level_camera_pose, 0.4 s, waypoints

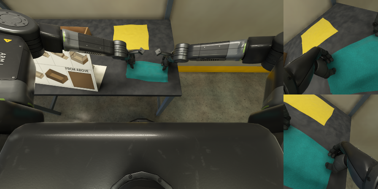R 145 553 433, -13 99 -9, 6 10 99, 24, tips 15 27 125, 21 66 126, 4 67 125, -13 66 121, -27 69 109. L -60 554 449, 12 99 -11, -6 -10 -99, 25, tips 15 -27 124, 21 -67 125, 4 -67 125, -13 -67 121, -28 -68 109. Base. Head 0 66. Camera 573, 0 92 39, 100 0 0
R536638358487599491506510599024t500500500i500500500m500500500r500500500l500500500 L485638362512599489494490401025t500500500i500500500m500500500r500500500l500500500 B500500500 E500500

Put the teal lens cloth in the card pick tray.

R537635358486599491505509599024 L485636362511599489493490401028t500503500i500497500m500497500r500497500l500497500
